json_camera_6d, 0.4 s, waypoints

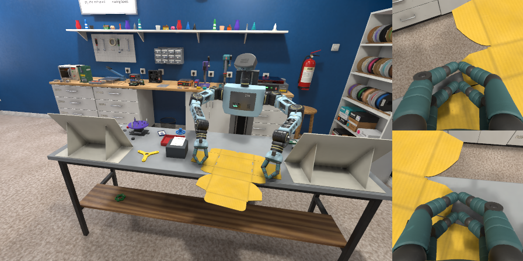R 23 182 1067, -5 97 -23, -100 -4 5, 0, tips 19 -5 130, 19 8 131, -19 7 130, -19 -6 130. L 372 236 964, -35 93 -14, -84 -24 49, 0, tips 19 7 130, 19 -6 130, -19 -5 130, -19 8 131. Base. Camera 637, 2 -91 -42
{"right": {"position": [0.023, 0.182, 1.067], "rotation": [-0.037, -0.231, -0.972, -0.998, -0.041, 0.047], "gripper": 0.000, "thumb": [0.019, -0.005, 0.130], "index": [0.019, 0.008, 0.131], "middle": [-0.019, 0.007, 0.130], "ring": [-0.019, -0.006, 0.130]}, "left": {"position": [0.372, 0.236, 0.964], "rotation": [-0.421, -0.287, -0.860, -0.837, -0.243, 0.491], "gripper": 0.000, "thumb": [0.019, 0.007, 0.130], "index": [0.019, -0.006, 0.130], "middle": [-0.019, -0.005, 0.130], "ring": [-0.019, 0.008, 0.131]}, "base": [0.000, 0.000, 0.000]}

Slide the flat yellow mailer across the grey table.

{"right": {"position": [0.027, 0.174, 1.093], "rotation": [-0.037, -0.231, -0.972, -0.998, -0.041, 0.047], "gripper": 0.000, "thumb": [0.019, -0.003, 0.129], "index": [0.019, 0.004, 0.129], "middle": [-0.019, 0.004, 0.129], "ring": [-0.019, -0.003, 0.129]}, "left": {"position": [0.372, 0.228, 0.991], "rotation": [-0.422, -0.287, -0.860, -0.837, -0.242, 0.491], "gripper": 0.000, "thumb": [0.019, 0.005, 0.130], "index": [0.019, -0.003, 0.129], "middle": [-0.019, -0.001, 0.129], "ring": [-0.019, 0.005, 0.129]}, "base": [0.000, 0.000, 0.000]}
